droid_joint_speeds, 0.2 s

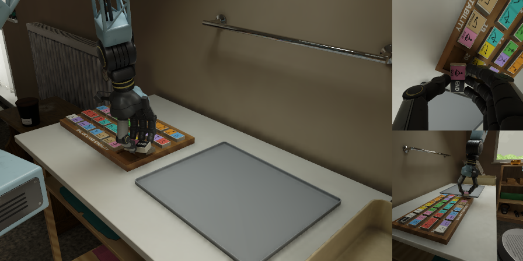R joints 10 37 21 126 -58 18 51, 616 72 838, 17 -3 -99, 97 19 16, 31, tips 0 -28 176, 30 26 178, 0 26 178, -30 27 178. Torso joints 504. Camera -145 -607 1365, 76 47 -44, 53 -85 1

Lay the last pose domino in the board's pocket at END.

[-0.54, -0.03, -0.40, -0.01, 0.19, -0.01, 1.00, 0.90, 0.000, 0.000, 0.000, 0.000, 0.000, 0.000, 0.000, 0.000, 0.000, 0.000, 0.000, 0.000, -0.001]
